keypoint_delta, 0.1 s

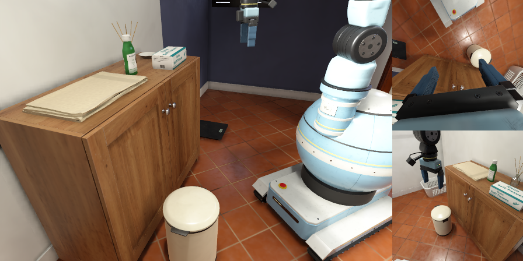R 207 187 1022, 3 100 -4, 10 -4 -99, 94. Camera 1185, 0 51 86, 100 1 0

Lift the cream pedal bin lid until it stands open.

R476538471519503492483498492
